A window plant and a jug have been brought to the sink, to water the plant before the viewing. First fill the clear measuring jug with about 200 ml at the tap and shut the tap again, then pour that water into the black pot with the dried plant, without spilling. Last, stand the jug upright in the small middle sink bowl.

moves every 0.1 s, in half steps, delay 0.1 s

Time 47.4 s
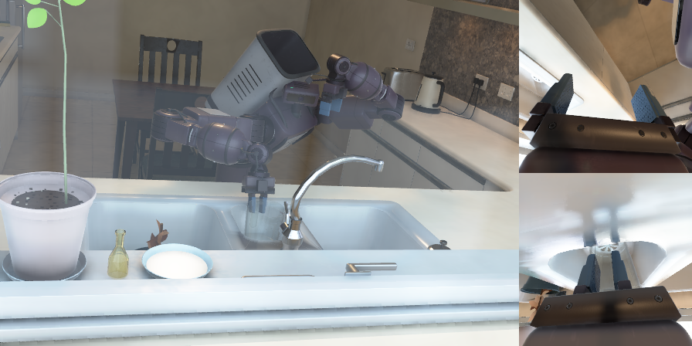C520 R531691670509594466596500527022e448646721 L590631789499600500549500587094e656626828

hold
hold
hold
hold
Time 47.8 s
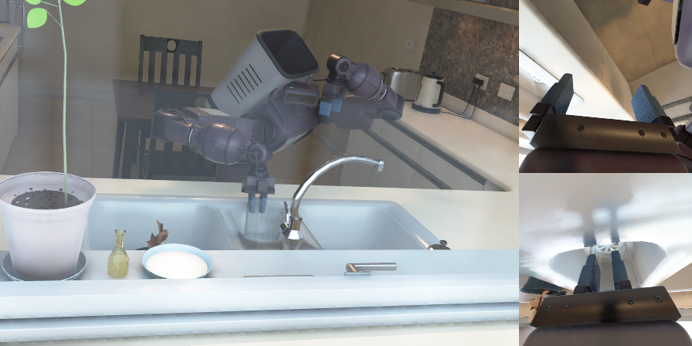C520 R531691670509594466596500527022e448646721 L590631789499600500549500587094e656626828

R500500500500500500534
hold
hold
hold
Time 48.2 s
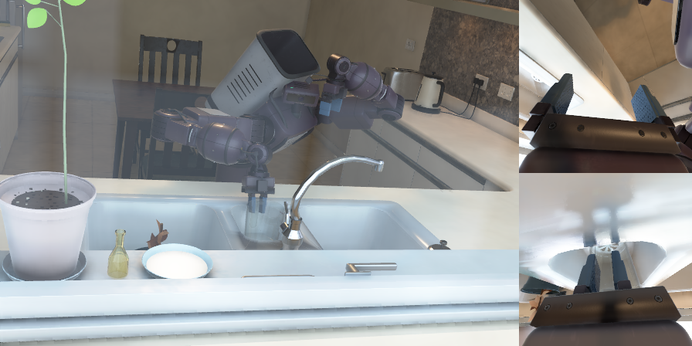C520 R531691670509594466596500527022e448646721 L590631789499600500549500587094e656626828

hold
hold
hold
hold
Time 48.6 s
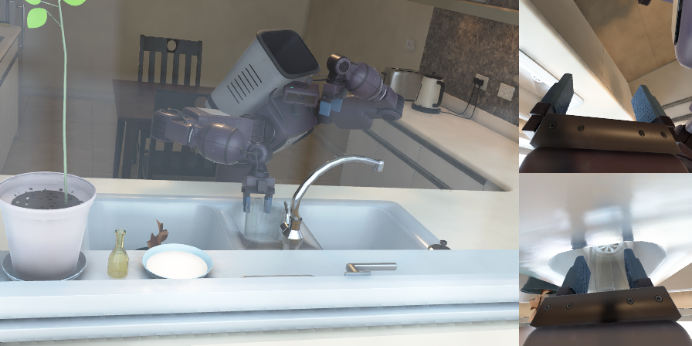C520 R531691670509594466596500527056e448646721 L590631789499600500549500587094e656626828

R500496500
R499488502502500501500
R499476504
R498458508
